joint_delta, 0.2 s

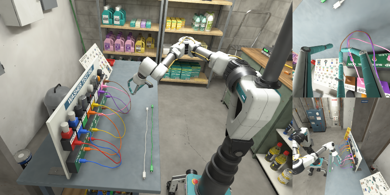R joints 100 55 -107 124 57 -92 29, 611 -307 150, 38 -36 -85, 72 69 3, 21, tips 0 -40 199, 5 2 199, -5 2 198. Torso joints 299. Base. Camera 395 642 783, 10 -81 -57, -99 -16 6

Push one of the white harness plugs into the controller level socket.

R474484498515517443649497t500500500i498500499m502500500 B500500500
